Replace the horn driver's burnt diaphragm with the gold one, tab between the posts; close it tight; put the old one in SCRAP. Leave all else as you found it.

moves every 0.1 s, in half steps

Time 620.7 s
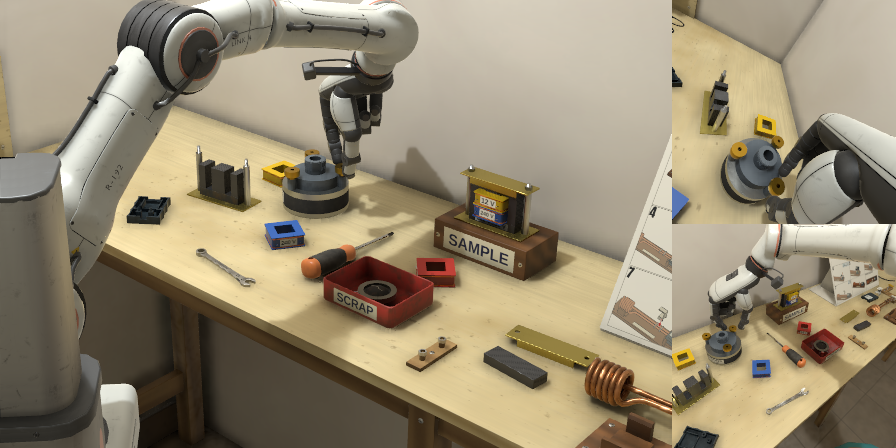C526 R503677678501600500464500593017t521539676i521594678m509562604r486558593l470555584e450595571

R497504497499464504500r500499501
R497502497499480502500
hold
hold
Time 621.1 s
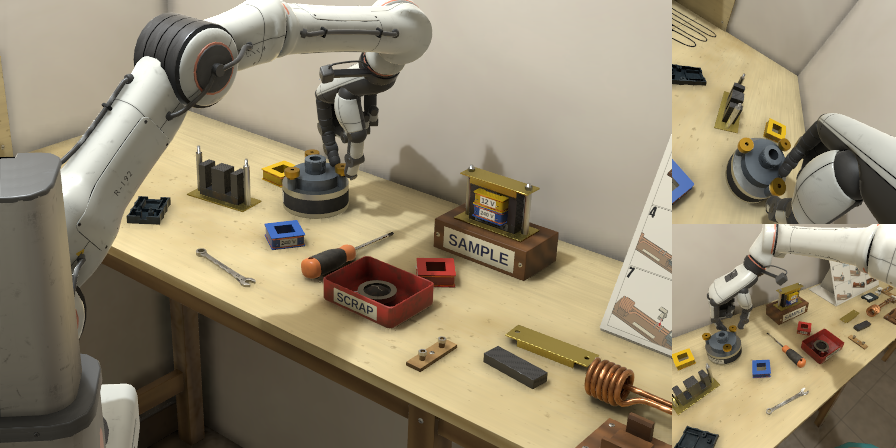C526 R503678678501600500452500588017t521539676i521594678m509562605r486557594l469555585e454600574

R499498497499500502500
hold
hold
Rt500501500i500498500
R499496497500502500500t500505500i500495500
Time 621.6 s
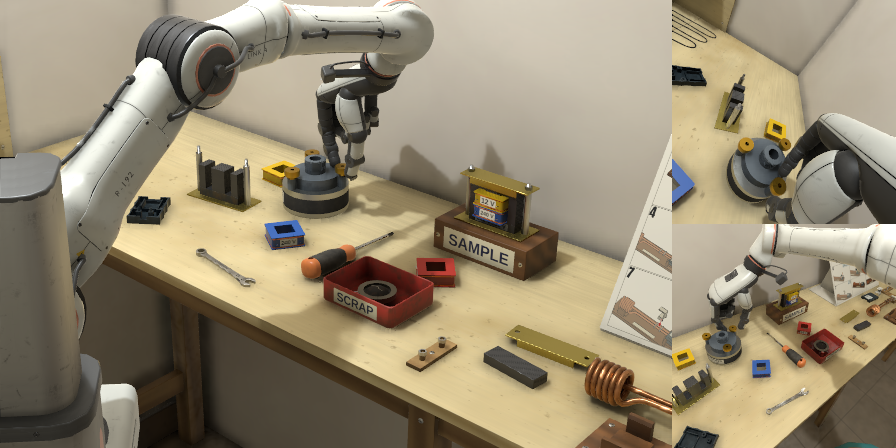C526 R503678678500600500452500588017t521539676i521594678m509562605r486557594l469555585e455601575

Ri500494500
Rt500504500i500494500
R499498497500502500500t500504500i501494500
R499498497500504500500t500504500i500499500
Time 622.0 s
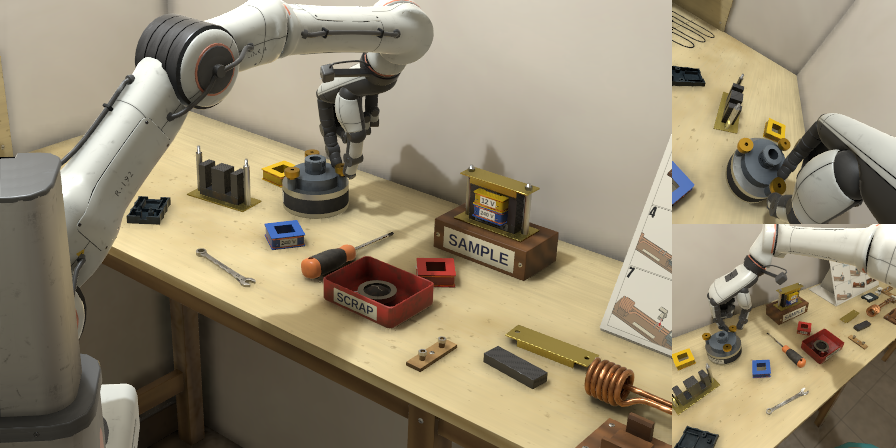C526 R503678678500600500454500589010t521544677i522588679m509562605r486557594l469555585e454601574

R499498497500516500500t501503499i501495498l501500499
R499498497500532500500t501507498i501490497m500500496r500500496l501501497
R499498497502552501500t501511497i502486496l501501496
R499496497503566499500m500500495r500500496l501501496
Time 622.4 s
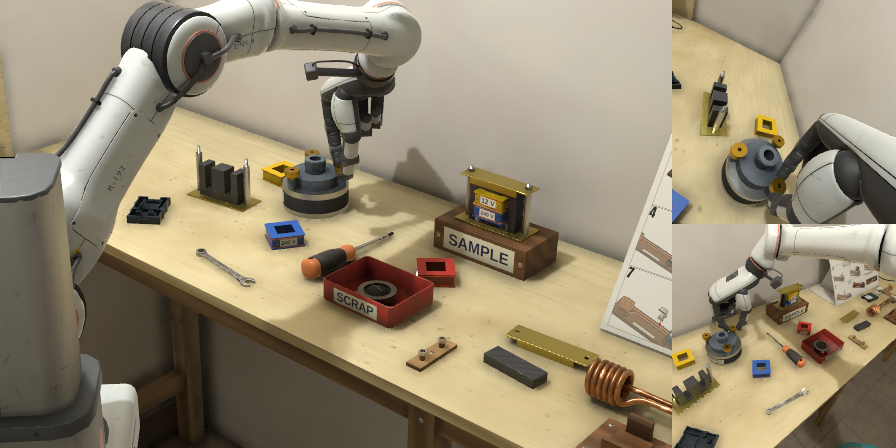C526 R503678678499600500475500597008t521545676i522586678m509562602r486557591l470556582e450594571

R497496497501568498500t502512497m500500495r500500496l501501496
R497496497501560498500r500500496
R499496497501556498500m500500496r500501496l500501497
R499496497501552498500m500500496r499501496l500500497
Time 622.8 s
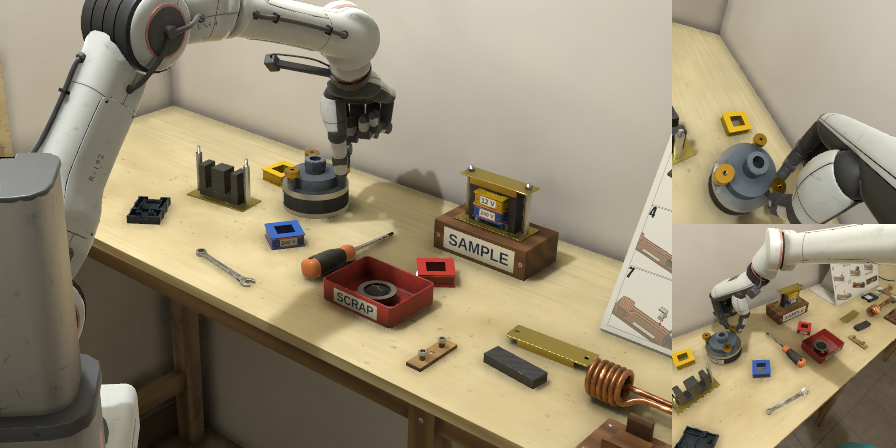C526 R503678678499600500523500597008t521545676i522586678m510562597r486557586l470557578e441586565

R497496497501546498500
R497498497499544497500m500500496r499501496l500501497
R497498497499544497500m500500496l500501497
R496498499499546497500
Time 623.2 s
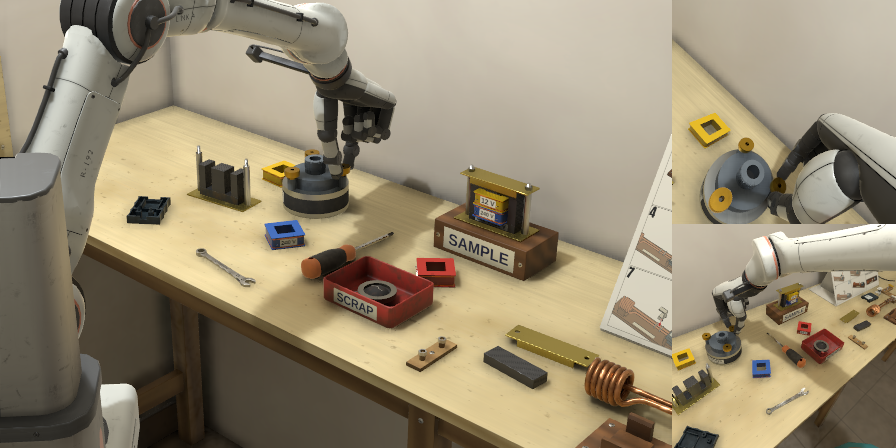C526 R503678678499600500555500584008t521545676i522586678m510563592r486558582l469558574e436583564

R496498499499546497500m499501497r500502498l500501498
R496498499498546499500
R498498499498548499500
R498498499498552499500
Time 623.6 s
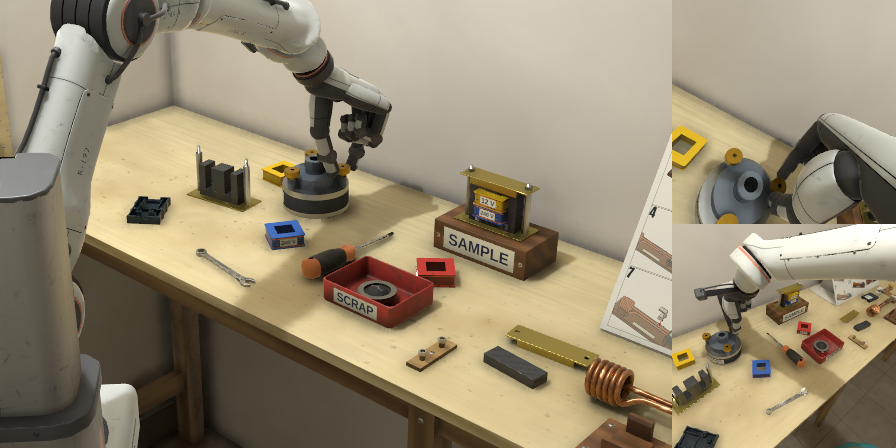C526 R503678678499600500580501559009t520545676i522586678m509564589r486560580l469559572e433584566

R498498499499550497500
R498498499499540497500
R498498499499528497500
hold
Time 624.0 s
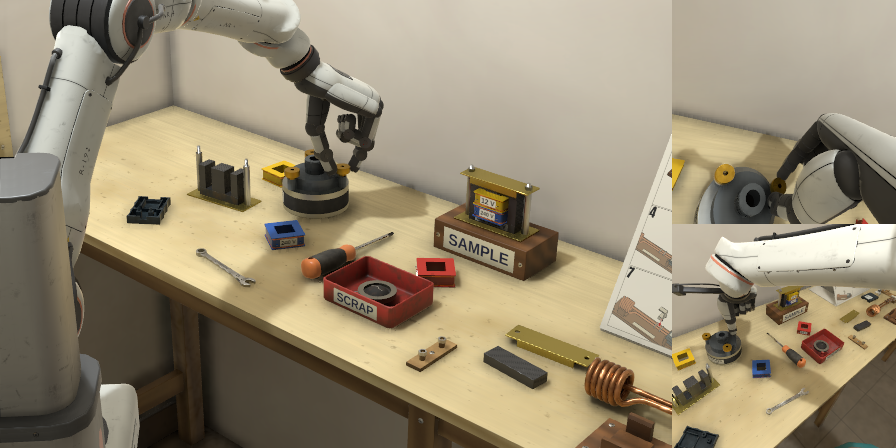C526 R503678678500600501595500533009t520545676i522586678m509564589r486560580l469559572e431586571

Rt504512497r500501499
hold
hold
R498496499500492500500t502507498i501493498
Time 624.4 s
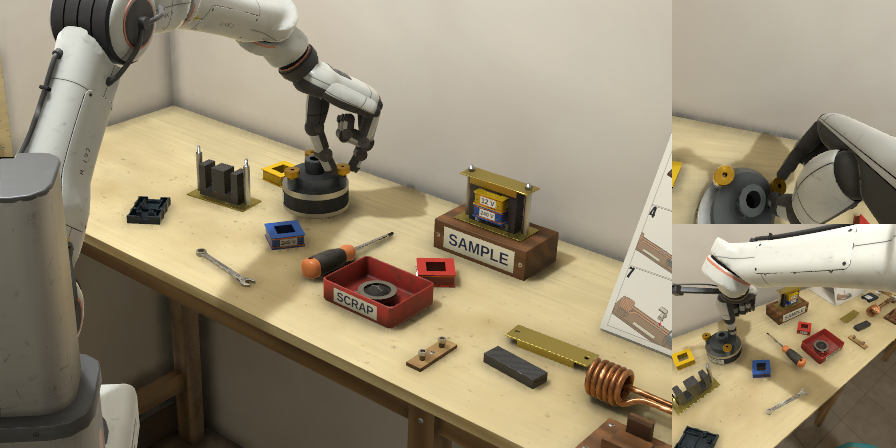C526 R503678678500600500595500532009t521545676i522586678m509564589r486561579l469559572e431586571

R498496499500482500500t500501500i500499500
R499496497500462500500t500499500i500501500
R499496497500444500500t500498500i500501500
R499496497502442501500i500501500
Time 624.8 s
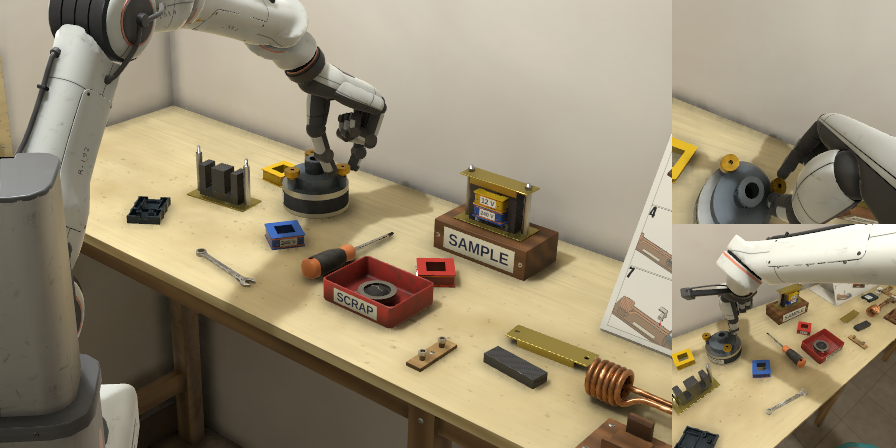C526 R503678678500600499583500556012t521544677i522589679m509564589r486561579l469559572e432584567

R499494497502448501500t499497500i500502500
R501494496502452501500t500495500i500506499m500498504r500498503l501498503
R501496496502454501500t500496500i499505499m500497506r500498505l500498504
R501496496502456501500m500499510r500496507l501497508
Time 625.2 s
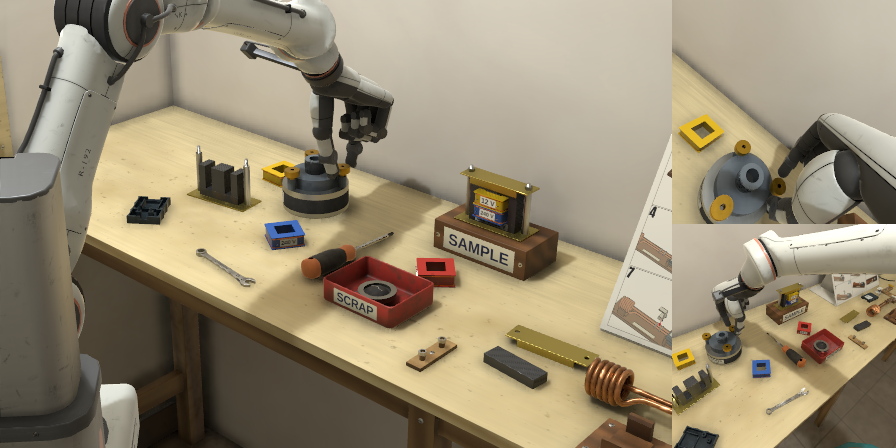C526 R503677678501600499556501583017t521539677i522594678m509562593r486559582l469558574e435583564

R501496498502456501500m500500506r500498508l500500506
R501498498502454501500i500499500m500500504r500500506l501499503
R499500497501452503500m500500503r500500506l501500502
R499498497501450503500m500500503r500500503l500500502
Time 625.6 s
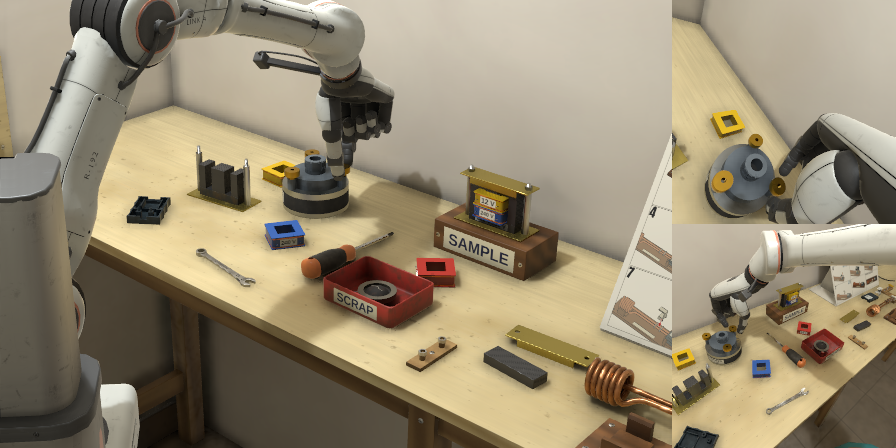C526 R503677678501600499524501597018t521539677i521595678m509561599r486557590l469556580e439585565

R501496498501444503500m500500503r500500503l500500502
R499498497501440503500m500500503l500500502
R499498497501438503500m500500503l501500502
R499498497499438502500m500501503l501500502
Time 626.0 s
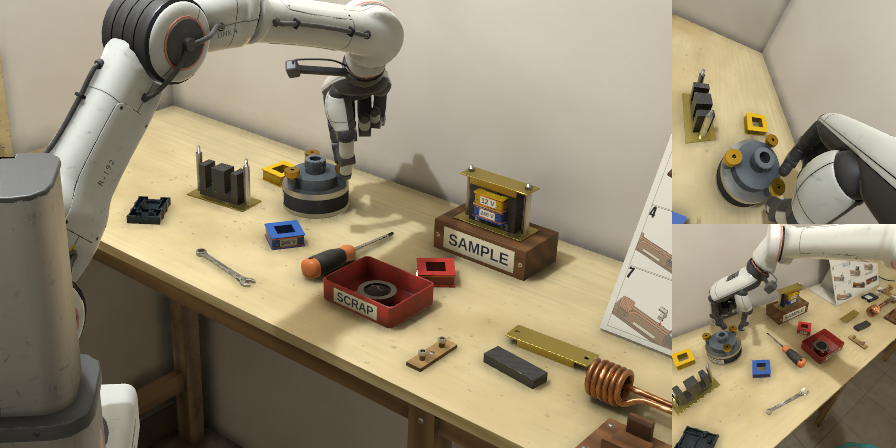C526 R503677678501600500480500598018t521538677i522595678m509560603r486557593l469556583e448592569

R499500497499448502500
R499504497499462502500m500501502l500499501
R499502497499480502500
hold
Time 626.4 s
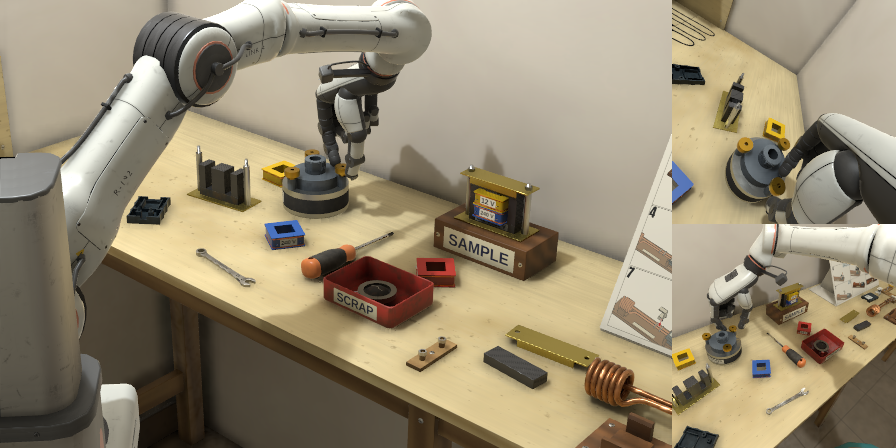C526 R503678678501600500452500588018t521538677i522594678m509561605r486557594l469556584e454600574

hold
hold
hold
Rt501504500i500496500
R497498497499502502500t501505500
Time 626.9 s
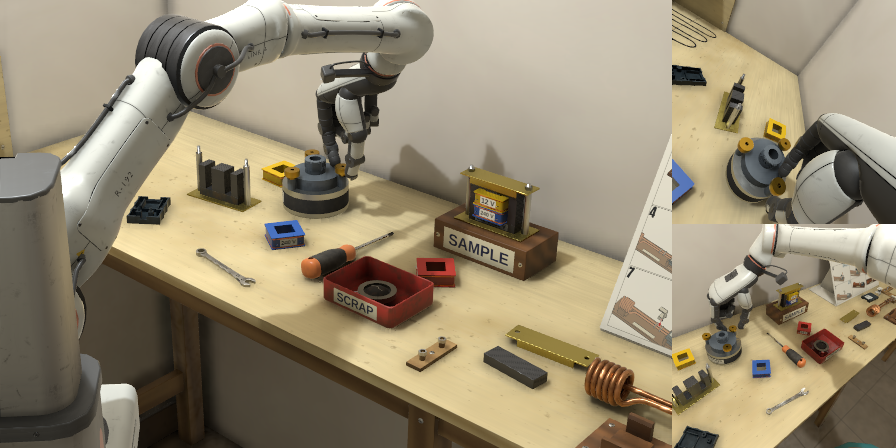C526 R503678678500600500452500588015t521540677i522593678m509561605r486557594l469555584e455601575

Ri500496500
R499498497t500504500i500495500
R499496497501502498500t500504500
R499496497501506498500t500504500i501495500
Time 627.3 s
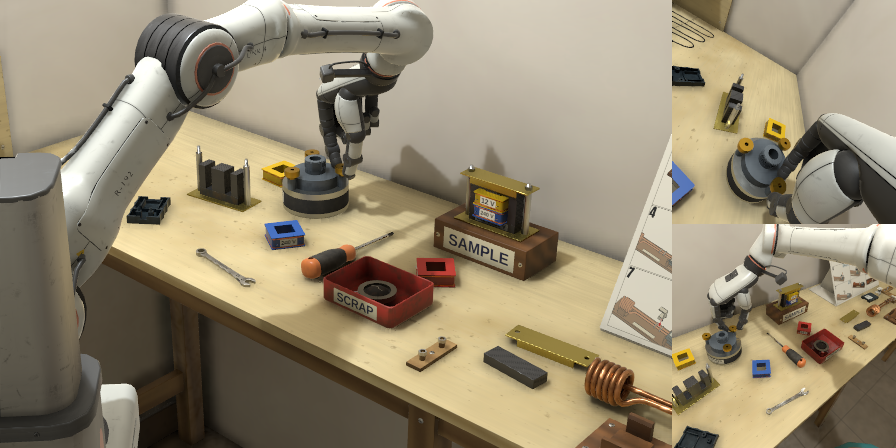C526 R503678678500600500454500589009t522544677i522588678m509562605r486557594l469555584e454600574

R499496497500516500500t500502499i500497499
R499498497500532500500t500506498i501493498m500500497r500500498l501500498
R499498497502550501500t501511497i501489497m500499495r500500496l501501496
R499496497502566501500t502512497i502489497r500500496
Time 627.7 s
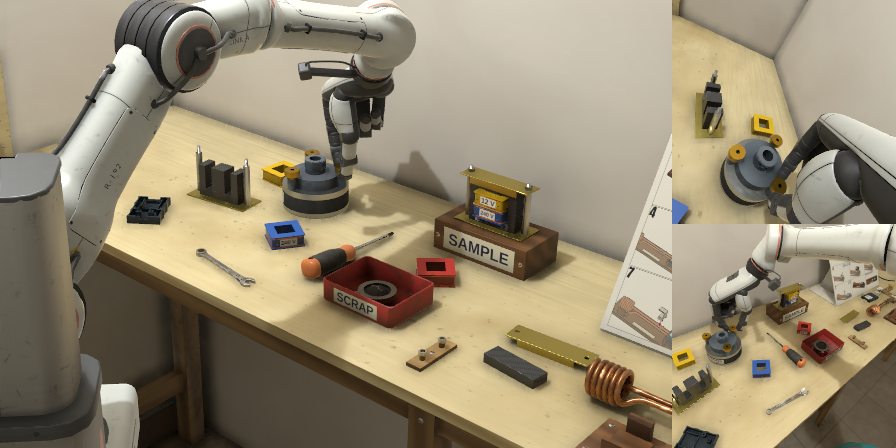C526 R503678678499600500482500598008t521545676i522587678m509561602r486557591l470556582e450594570

R499496497501566498500t502513497i502488497m500500495r500500496l501501496
R499496497501560498500m500500495r500500496l501501497
R499496497501556498500r500500496l501501497
R499496497501552498500t502512497i501488496m500500496r499501496l500501497
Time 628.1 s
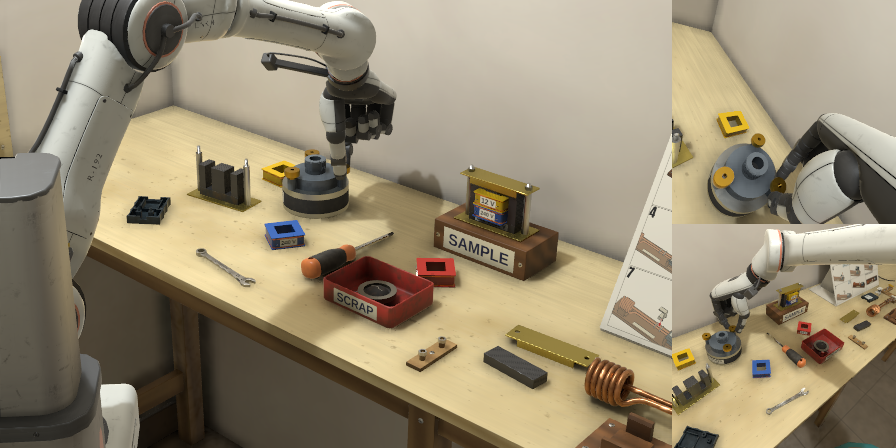C526 R503678678498600500527501596007t521546676i523587678m510561597r486557586l470557578e441586565

R499496497499548497500m500500496r499501496l500501497
R499498497499544497500
R499496497499544497500m500500496r500501496l500501497
R497496497499546497500
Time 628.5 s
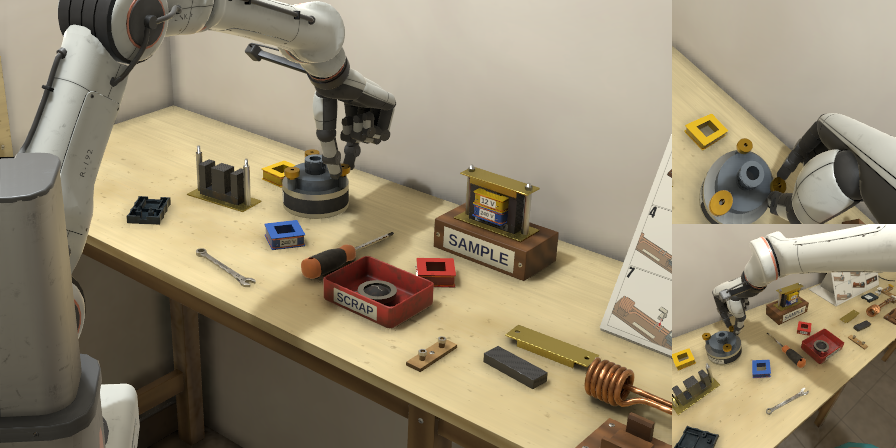C526 R503678678498600500558501581007t521546676i522587678m510562592r486558582l469559574e436584564

R498496499499546497500m500501497r500502498l500501498
R498496499499546497500
R498498499499548497500m499502498r499502499
R499498497499550497500
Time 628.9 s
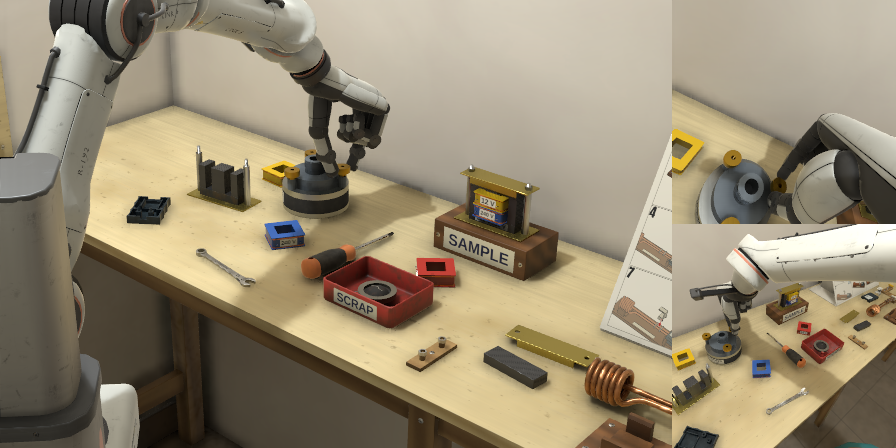C526 R503678678499600501583500555008t521546676i522587678m509563589r486560580l469560573e432584566

R499496497498548499500
R498496499498540499500
R498496499499528497500
hold
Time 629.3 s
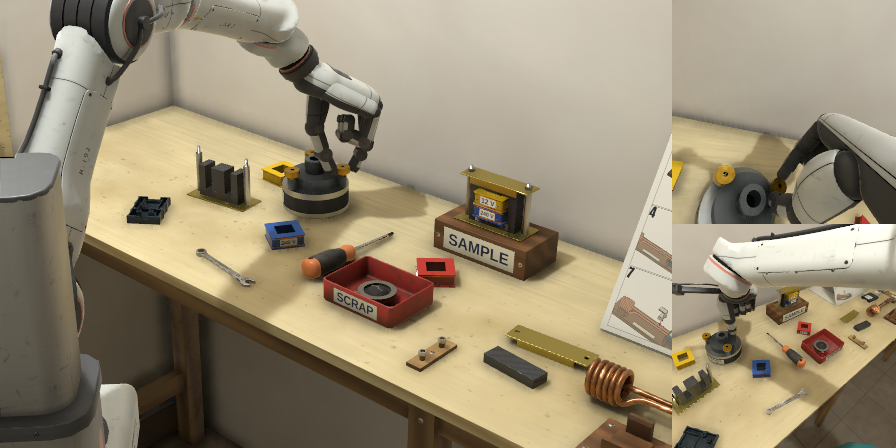C526 R503678678500600501595500532008t521546676i522587678m509564589r485560580l469560573e431586571

hold
R499498497498492499500t503510497i502490497r500501499
R499496497500482500500t501504499i501496499
R499496497500462500500t499500500i500501500r500499500
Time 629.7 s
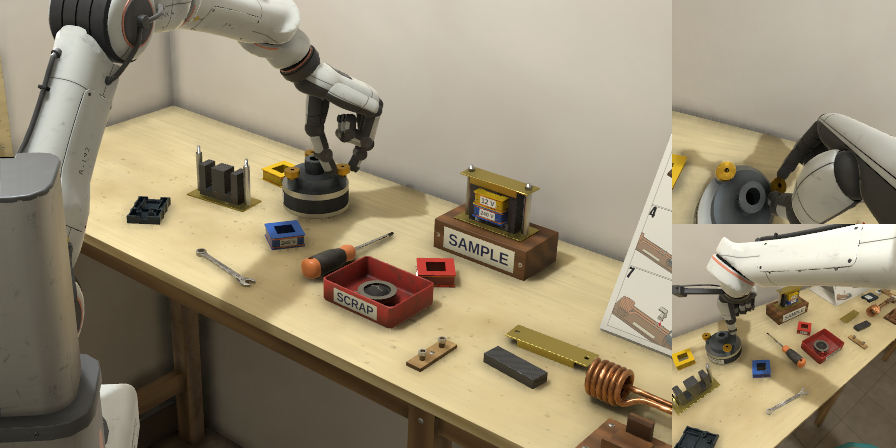C526 R503678678500600500591500541009t522546676i522588678m509564589r486561580l469560573e431586570

R499496497500444500500t499499500r500499500
R499494497500442500500t499498500i499501500
R501494498502446501500t500497500i500501500
R501496498502452501500t500495500i500504500m500500501r500500501l500500501
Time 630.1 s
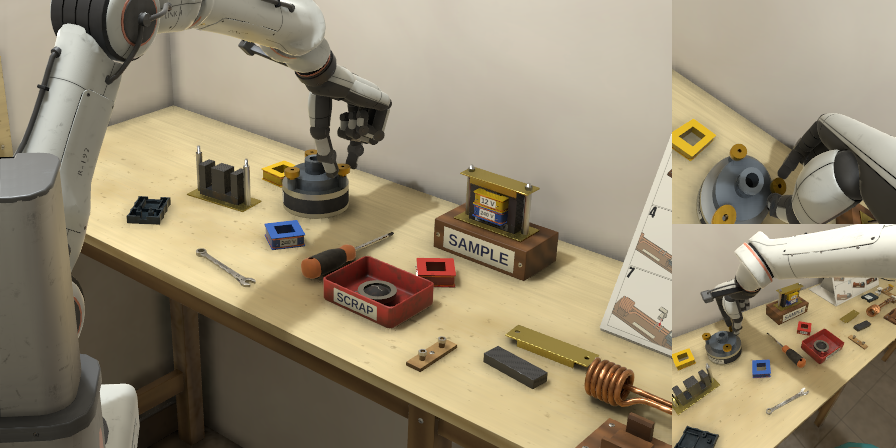C526 R503677678500600499566501575013t521543677i522590678m509564589r486560580l469560573e433583565

R501496496502454501500i500505500m500500503r500499502l500500504
R501496496502454501500i499503500m500498510r500498509l501497507
R501496498502456501500m500499507r500498506l502495506
R499498497501454503500m500499510r500499504l501497506
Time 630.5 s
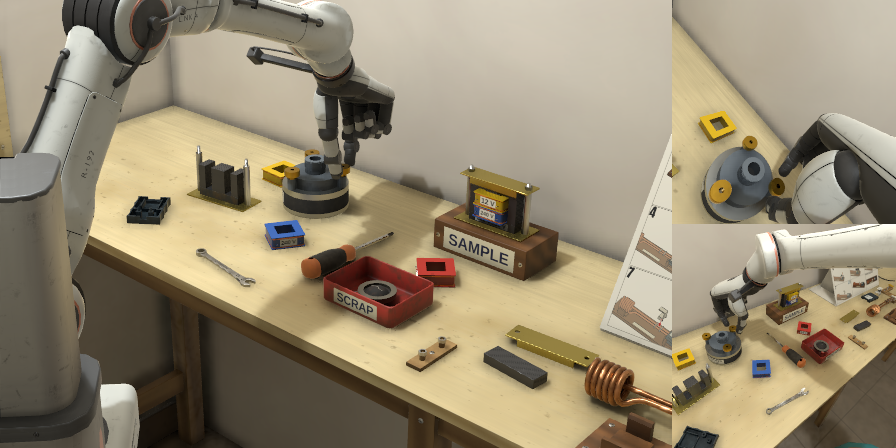C526 R503677678501600499537501593018t521539677i521595678m509562597r486557587l469556580e437584564

R499500497501452503500m500500507r500500503l501498504
R500498500501450503500m500500507r500500503l500501504
R499498497501446503500r500500503l501500502
R499498497501440503500m500500502r500500503l501500502
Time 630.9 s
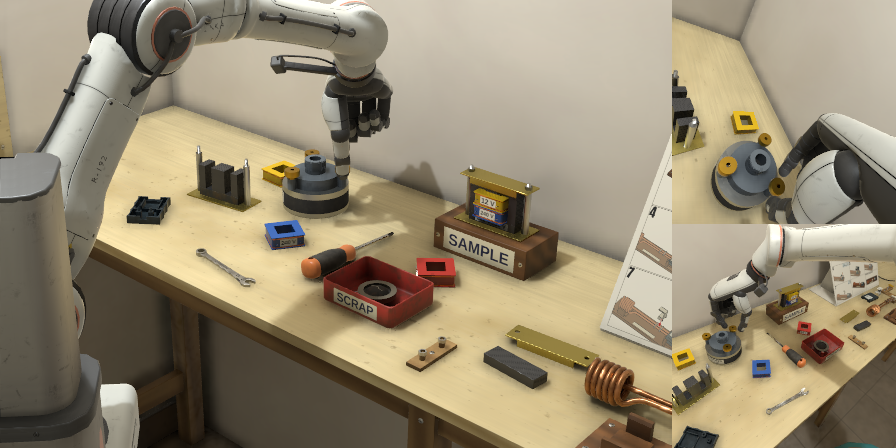C526 R503677678501600499498501600018t521539677i521594678m509562604r486557591l470555584e443588566

R499498497501436503500r500500503
R498500499501436503500r500500503
R499502497499448502500
R499504497499464502500
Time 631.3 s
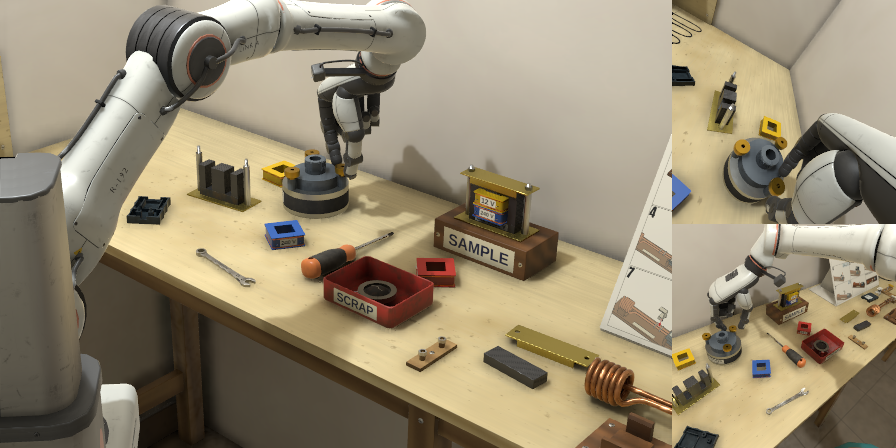C526 R503677678501600500457500590017t521539677i521594678m509561605r486557594l470555585e452597573

R497502497499482502500
R497500497499494504500
R497496497499498502500
R499498497
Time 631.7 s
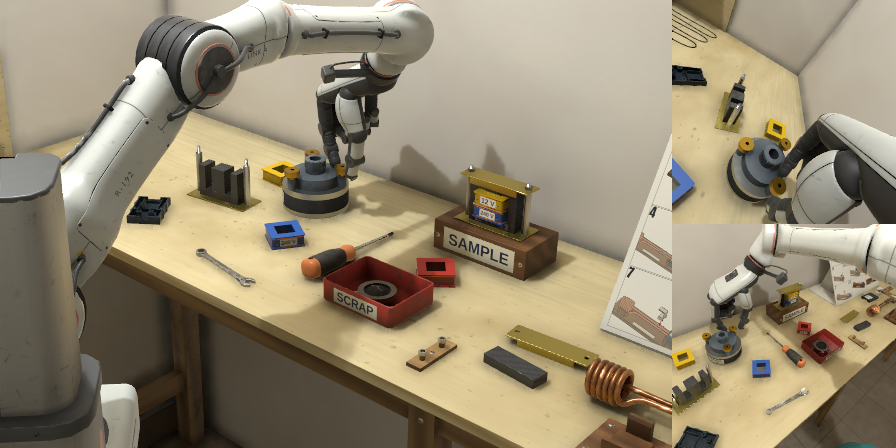C526 R503678678500600500452500588017t521539677i521594678m509561605r486557594l470555585e455601575

Rt500502500i500497500
Rt501505500i501493500
R499498497500502500500t500505500m499501501
Rt500505500i501493500
Rt500504500
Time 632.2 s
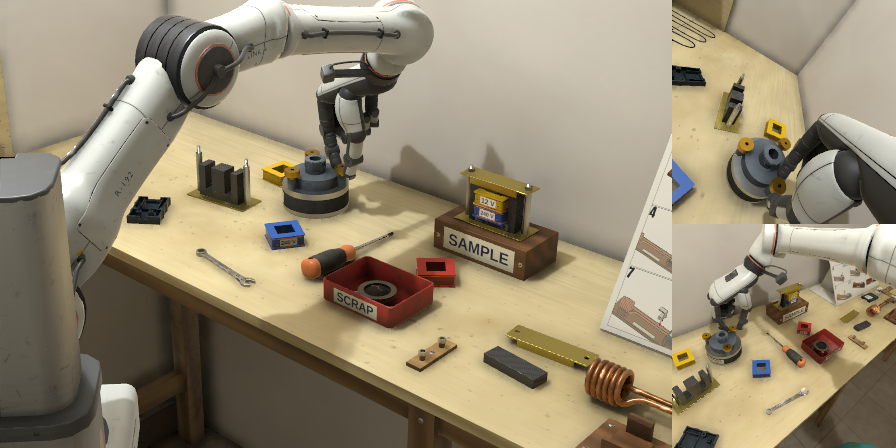C526 R503678678500600500453500588010t521544677i522588679m509562605r486557594l470555585e454601575

R499496497500502500500t500501500i500497499
R499498497500504500500t501505498i501493497m500500498r500500498l500501498
R499498497500514500500t501509497i502488496m501499495r500500496l501500496
R499496497500528500500t501512496i502486496m501499495r500500496l501501496
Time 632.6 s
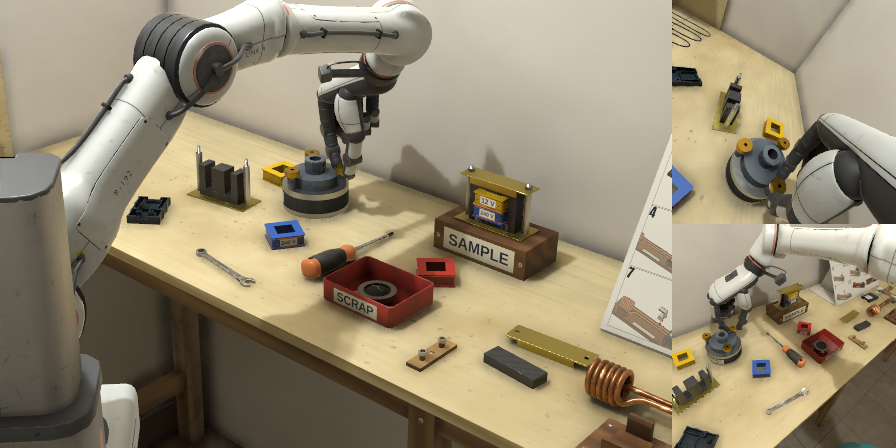C526 R503678678500600500457500590008t521545676i523587678m509562604r486557592l470556583e454599574

R499496497500548500500t501512497m500500495r500500496l501501496
R499496497503564499500m500500495r500500496l501501496
R499494496503568499500r500500496
R499496497501562498500t502512497i501488496m500500496r500501496l500501497
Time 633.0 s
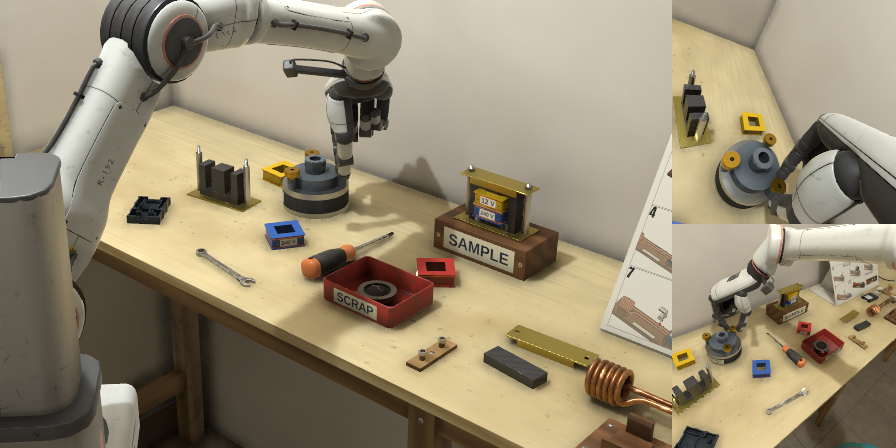C526 R503678678499600500499500600008t521545676i523586678m509562597r486557587l471556578e445589567

R499496497501556498500m500500496r500501496l500501497
R497496497501552498500
R497496497501548498500m500500496r499501496l500501497
R499496497499546497500
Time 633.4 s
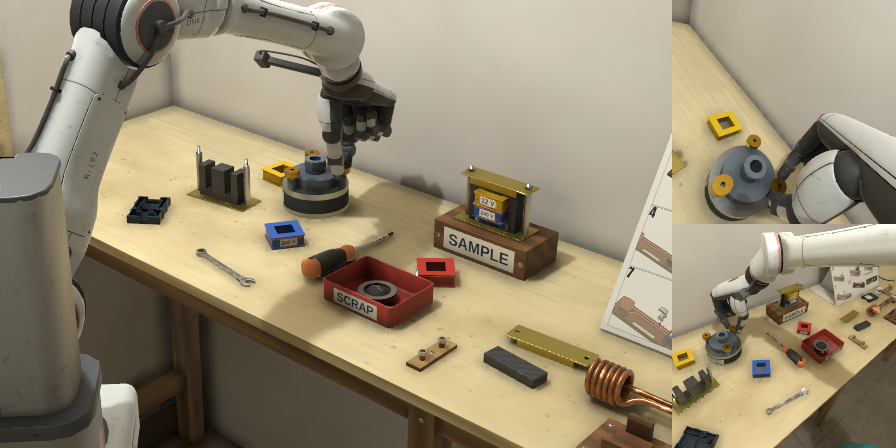C526 R503678678498600500538500593008t521545676i522587678m509562593r486558582l470558575e438584564

R499496497499546497500t502511497m500501496r499501497l500501498
R497496497499546497500r500502498l500501498
R497496497499546497500
R496496499499546497500
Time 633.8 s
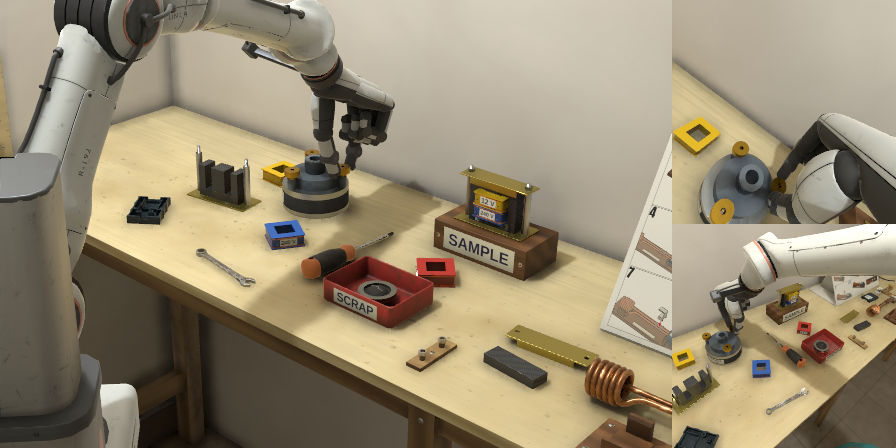C526 R503678678499600500567501574008t521546676i522587678m509563589r486560579l469559572e434583564

R496496499500548500500
R498496499500550500500
R498496499498552499500
R498496499499542497500
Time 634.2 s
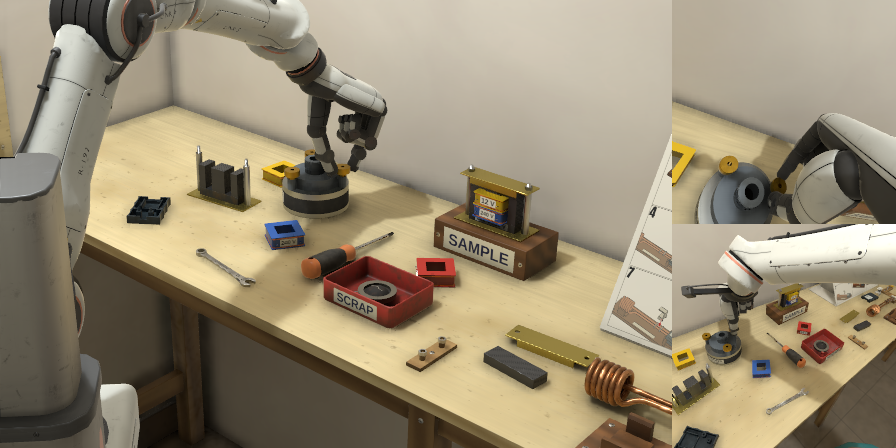C526 R503678678499600501590501544008t521545676i522587678m509563589r486560579l469559572e432585568

R498496499499530497500
R498496499498516499500
hold
hold
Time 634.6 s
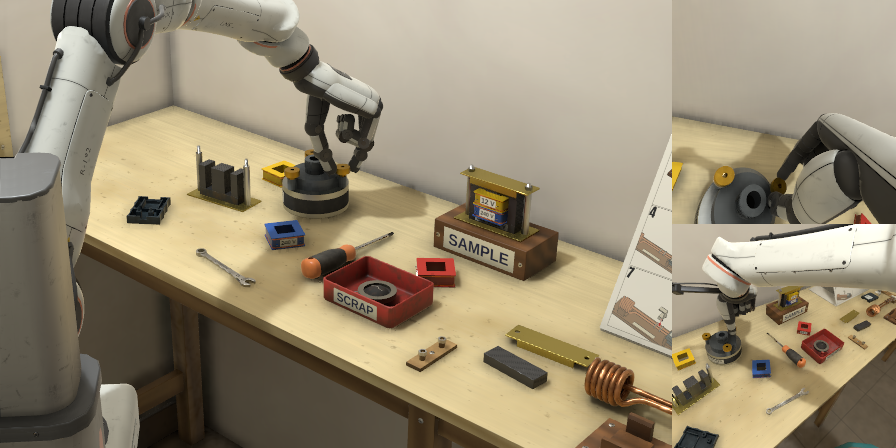C526 R503678678499600500595500531008t521545676i522586678m509563589r486560579l469559572e431586571

R499496497501492498500t502508498i501491498m500501500
R499496497501482498500t500502499i500497499m500501500
R499496497500462500500t500499500i500501500m500499500
R498496499500442500500t499498500i500501500m500499500
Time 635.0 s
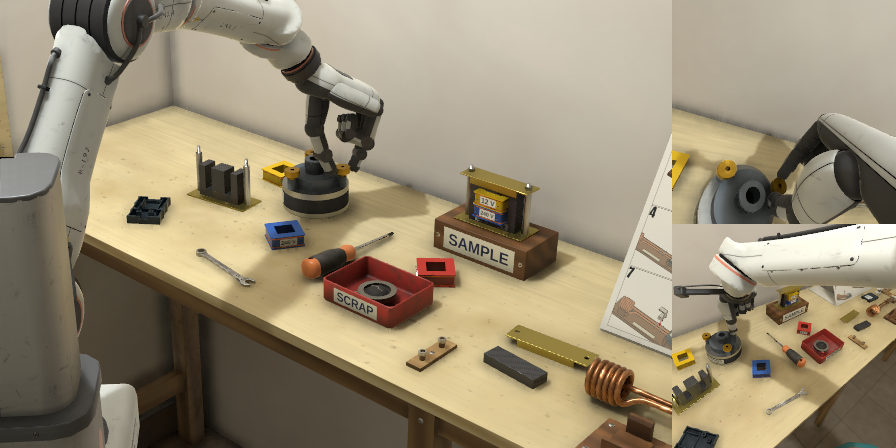C526 R503678678500600500589500545010t521544676i522588678m509564589r486560579l469559572e432585569

R499494497500440500500t500498500i500502500
R499494496502448501500t500497500
R499496496502452501500t500496500i500505499m500500503r500499502l500499502
R501496498502454501500m500500506r500499505l500498505
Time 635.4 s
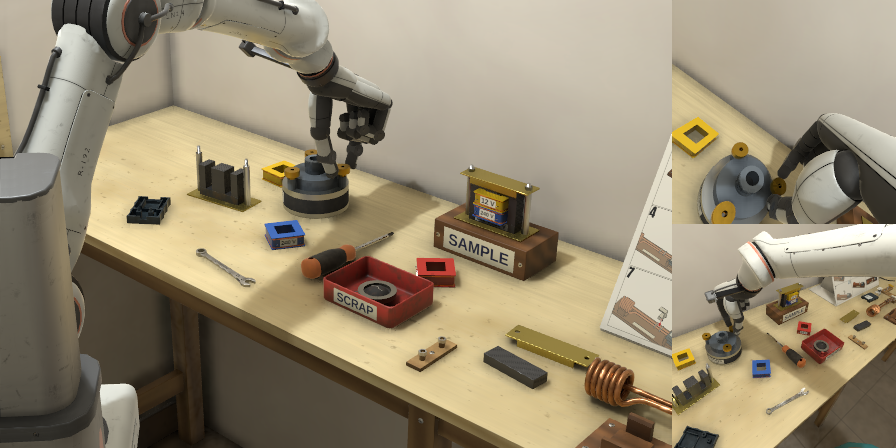C526 R503677678500600499563501578014t521541676i522591678m510563590r486560580l469559572e434583564

R501496498502456501500m500497508r500498505l501497508
R501498498502456501500m499499509r500498509l501499506
R501498496502454501500m499501506l501500503
R499498496501452503500m499501506r500499506l501500502
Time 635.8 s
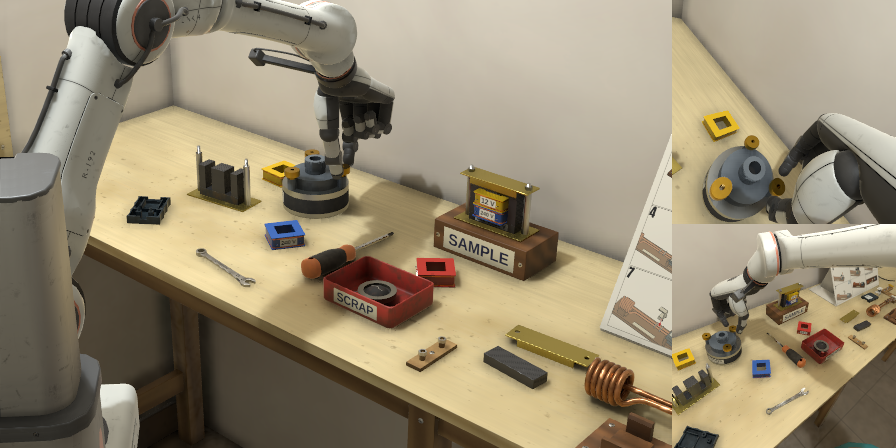C526 R503677678501600499533500594018t521539676i522595678m509561600r486557589l469557580e438585564

R499498497501450503500m500500503l500500502
R498498499501444503500m500500503r500500503l500500502
R498500499501440503500m500501503l500500502
R499498497501438503500
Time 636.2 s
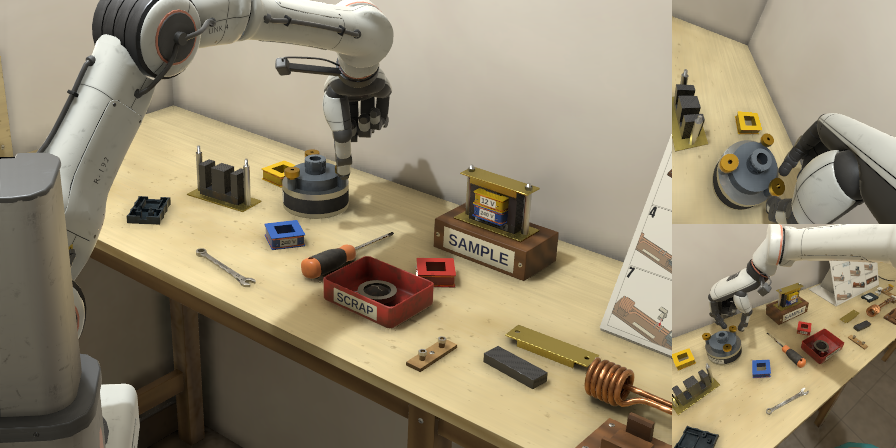C526 R503677678501600500492500600018t521539676i522595678m509561604r486557593l469557582e445590568

R499498497499438502500l501499502
R499500497499448502500m500500501
R499504497499464504500
R499502497499480504500l500500501
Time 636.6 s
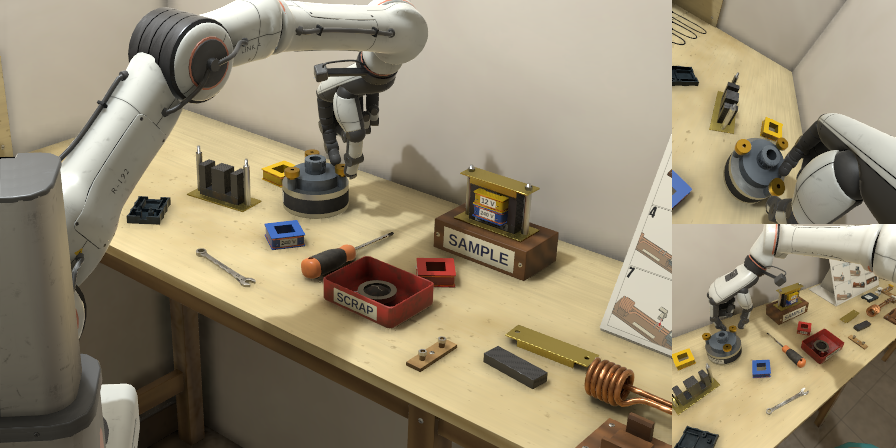C526 R503677678501600500455500589018t521539676i522595678m509562605r486557593l470556584e454599574

R497500497499492502500
hold
hold
Ri499500500
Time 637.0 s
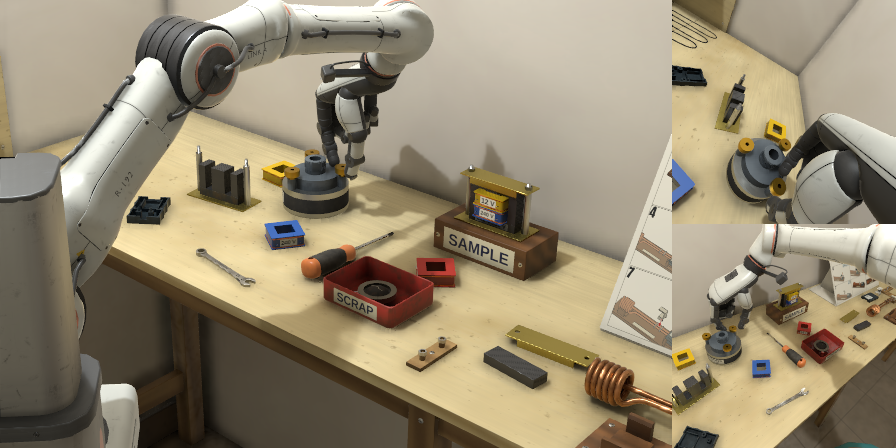C526 R503678678500600500452500588018t521539676i522595678m509562605r486557593l470556585e455601575

R499498497500502500500t501504500i500497500
hold
R499496497500502500500
R499498497500502500500t500503500i500497500
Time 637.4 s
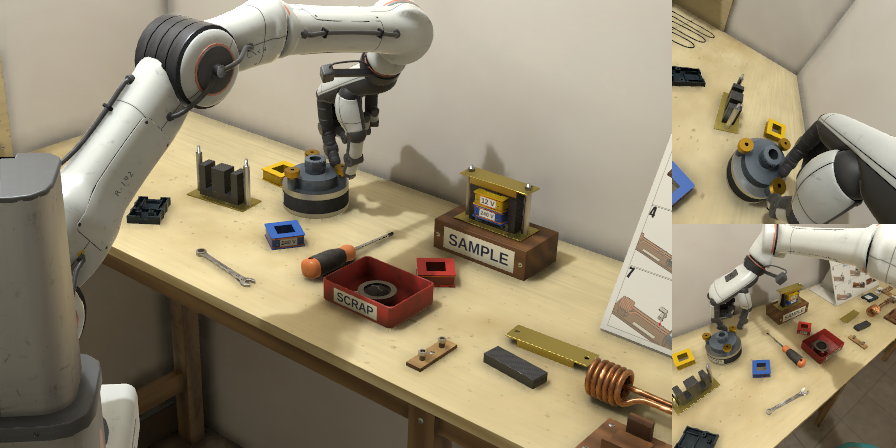C526 R503678678500600500453500588013t521543676i522592678m509562605r486557593l470556585e454601574

R499498497500504500500i500497500
R499498497500516500500t500502500i500497500
R498498499500532500500t500498500i500497500
R498496499502552501500i500497500
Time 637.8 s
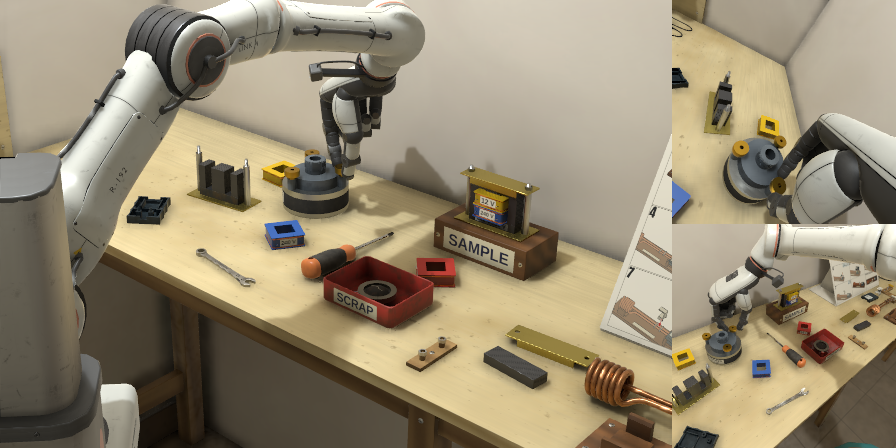C526 R503678678499600499470500595011t521543676i522589678m509562605r486557593l470556585e452597572

R499496497503566499500i500496500
R497494497501566498500i500496500
R497496497501560498500t501503500i500498499m500500499l501500500
R499498497501556498500t501508499i501494498m500500496r499501497l501500497
